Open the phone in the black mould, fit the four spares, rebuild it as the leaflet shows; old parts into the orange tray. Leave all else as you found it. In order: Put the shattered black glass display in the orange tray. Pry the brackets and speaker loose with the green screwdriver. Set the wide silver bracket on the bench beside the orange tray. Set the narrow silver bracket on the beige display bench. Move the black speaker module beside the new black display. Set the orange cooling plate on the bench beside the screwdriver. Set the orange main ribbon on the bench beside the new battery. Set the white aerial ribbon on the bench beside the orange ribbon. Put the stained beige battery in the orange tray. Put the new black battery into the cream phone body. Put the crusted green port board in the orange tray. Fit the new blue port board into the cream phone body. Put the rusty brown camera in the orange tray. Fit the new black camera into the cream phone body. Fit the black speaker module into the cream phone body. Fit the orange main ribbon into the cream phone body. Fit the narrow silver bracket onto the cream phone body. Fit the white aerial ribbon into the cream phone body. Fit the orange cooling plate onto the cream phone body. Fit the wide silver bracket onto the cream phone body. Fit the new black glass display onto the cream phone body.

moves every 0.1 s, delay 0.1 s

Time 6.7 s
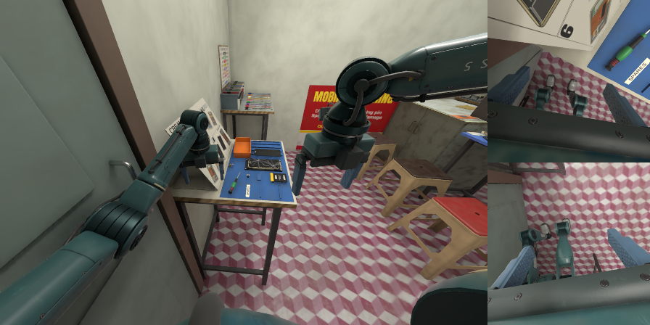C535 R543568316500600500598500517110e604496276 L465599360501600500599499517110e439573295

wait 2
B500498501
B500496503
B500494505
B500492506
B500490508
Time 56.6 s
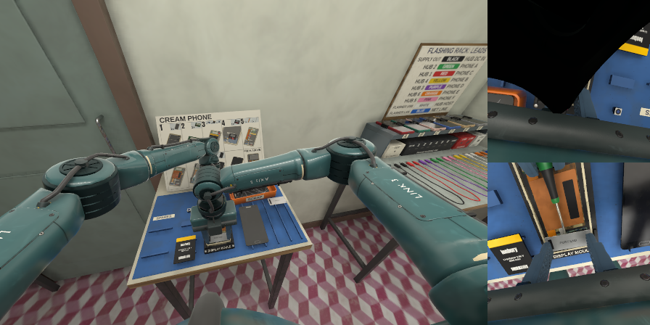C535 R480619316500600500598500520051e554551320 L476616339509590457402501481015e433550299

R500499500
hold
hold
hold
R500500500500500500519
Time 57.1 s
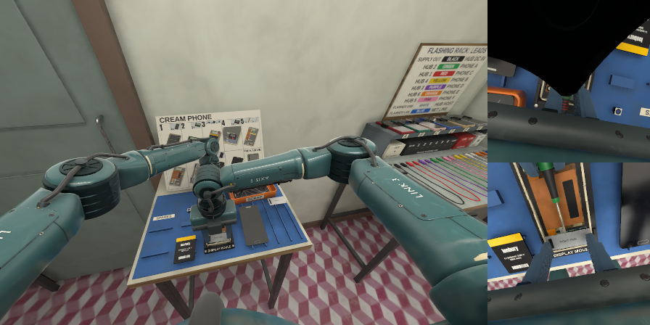C535 R480618316500600500598500520051e554550320 L476616339509590457402501481015e433550299

hold
hold
hold
hold
hold
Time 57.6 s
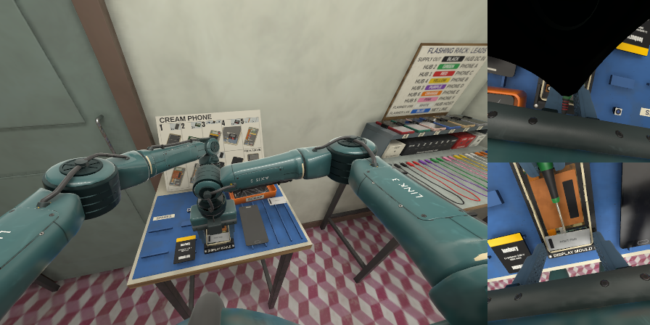C535 R480618316500600500598500520070e554550320 L476616339509590457402501481015e433550299

R500500501
hold
R500500502
R499500503
R499501502
R500502501
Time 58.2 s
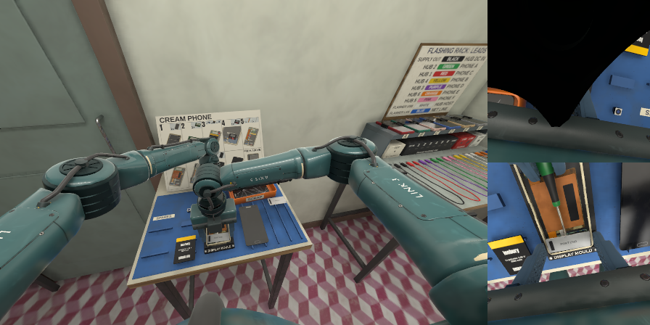C535 R480618317500600500598500520070e554550320 L476616339509590457402501481015e433550299

R500503501 L500499500
R500503500 L500498499501500500500
R500503500 L500497499502500500500
R500503500 L500497499
hold
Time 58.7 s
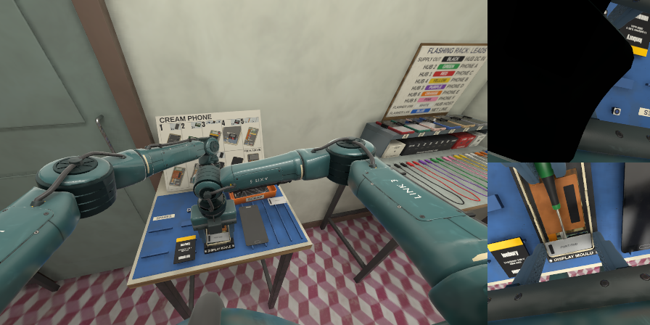C535 R480619317500600500598500520070e554551320 L476615339509591458402501481015e432550299

hold
hold
R500501500500500500493
hold
hold
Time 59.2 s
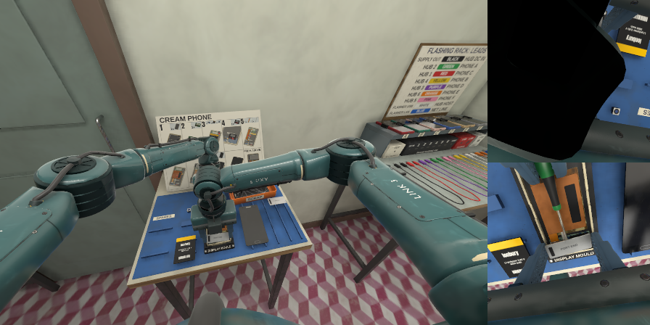C535 R480619317500600500598500520064e554551320 L476615339509591458402501481015e431549299

hold
R501501500
R501500500
hold
R500500502 L500500502
R500498503 L499499504
R500497502 L499498507501500500500
R500494501 L498496509503500501500e505493501
R499492501 L498493510504500501500
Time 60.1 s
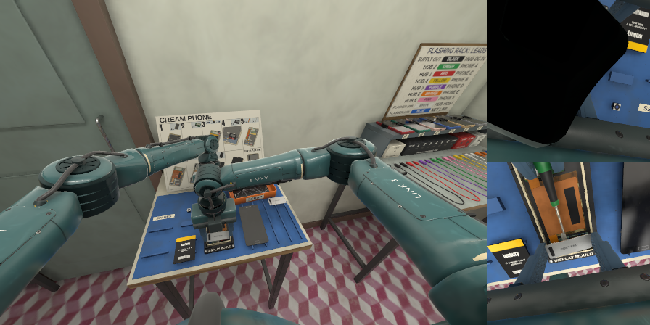C535 R480619318500600500598500520064e554551320 L476614341509591459402502481015e433549299

R499493500 L498493509504500501500
R500497500 L499497505
R500499500
hold
hold
R508499501
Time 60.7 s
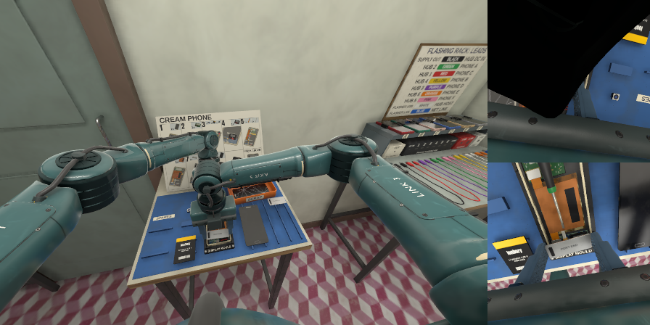C535 R480616318500600500598500520064e554550320 L475612344508593463402501481015e434547300

R517499503499500500500
R527498506498500500500
R535497507497500500500
R541497508497500499500
R545497508497500499500
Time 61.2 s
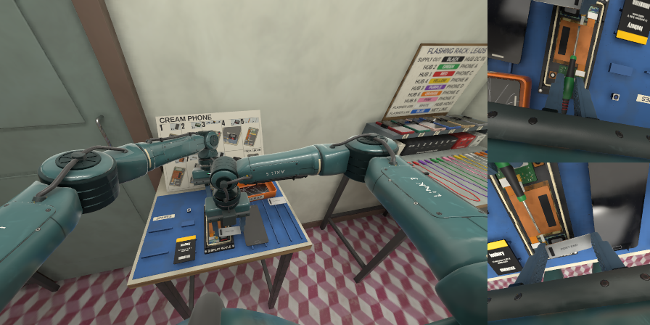C535 R491615320500600497598500520064e565549319 L475612344508593463402501481015e434547300

R547498509497500499500e542494489 L501498499502500501500
R548500509497500499500 L503495498505500501500
R547502509497500499500 L506491496509500502500
R547503508497500499500 L508490495511500502500
R545504508497500499500 L508490494512500502500
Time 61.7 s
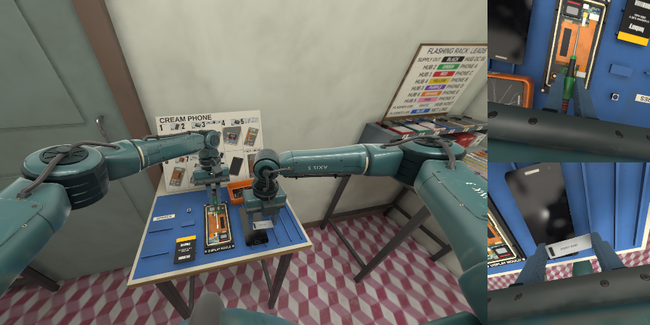C535 R516615325501600492598500520064e588547312 L476610343506595470402501481015e430543299

R540506507497500499500 L507492494512500502500
R528509506498500499500 L505496496509500502500
R517511504499500499500 L504500497506500501500
R508510502
R502507501
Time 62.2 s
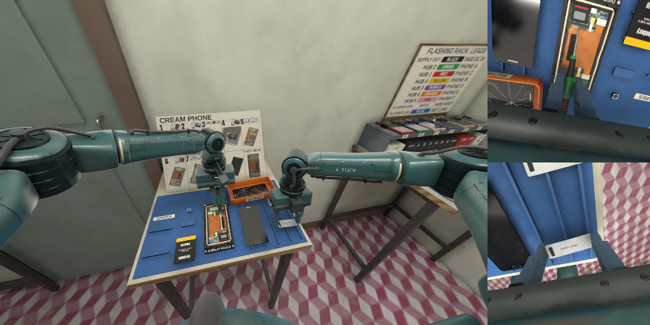C535 R535619328502599488598500520064e600549305 L480607340503599489402501482015e423536297

R499506500
R499506500
hold
hold
hold
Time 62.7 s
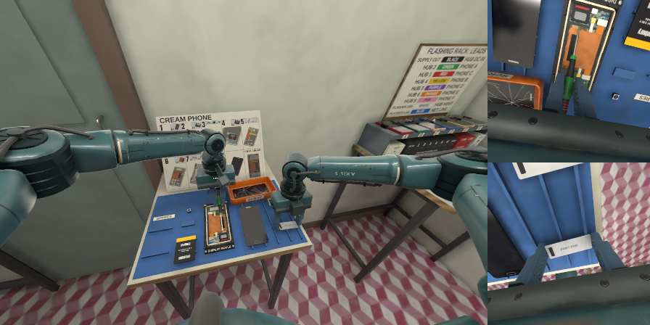C535 R535622328503599488598499520064e600550305 L480607340503599490402501482015e423536297

R500502500500500500508
hold
R500501500
hold
R500497500
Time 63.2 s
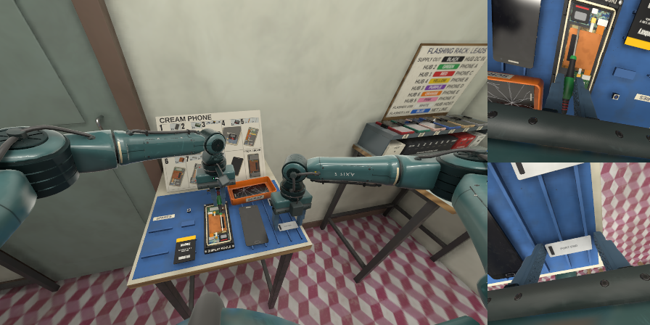C535 R535622328503599488598499520072e600550305 L480607340503599489402501482015e423536297

R500494500
R498490499
R496487498
R489487493501500501500
R478490485502500501500e491492507
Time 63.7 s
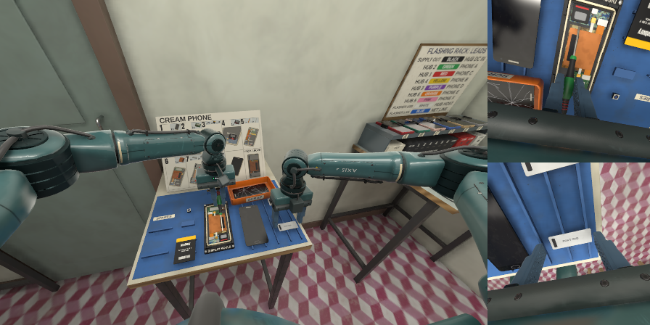C535 R534618328503599488598500520072e600549305 L480607340503599489402501482015e423536297

R468493481503500501500e483493512
R460495481504500500500e473499516 Le502496500
R456497484504500500500e465501519
R454500488503500501500
R453502492503500501500
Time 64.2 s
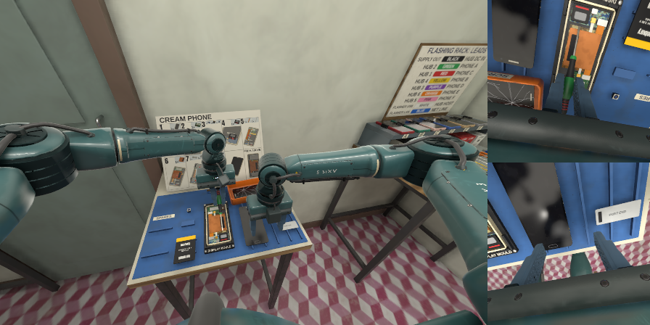C535 R514614319502600495598499520072e589547312 L480607340503599489402501482015e424535297

R452504495502500501500
R454505497502500501500
R458506498502500501500
R466505499502500501500
R475503500502500501500
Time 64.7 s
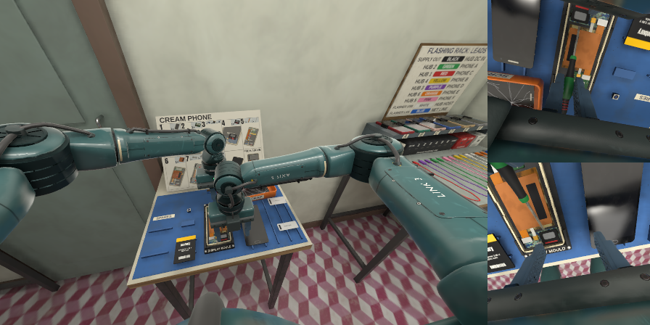C535 R490617316501600499598500520072e565549319 L480607340503599489402501482015e424535297

R484502500
hold
hold
hold
hold
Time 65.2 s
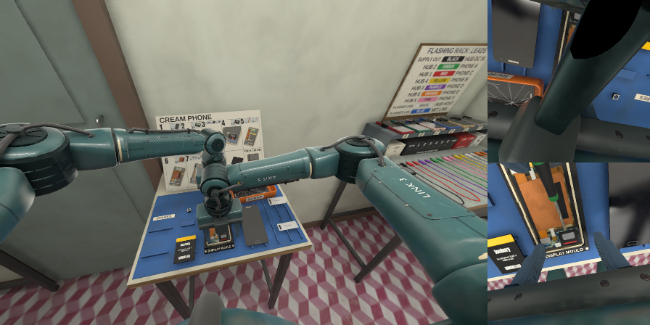C535 R484618316500600500598500520072e558550320 L480607340503599489402501482015e424535297

R500501501500499500463 L500503499499499500500
R501501501 L500507498
R501501501 L501508498499499500500
L501506499
L500503499
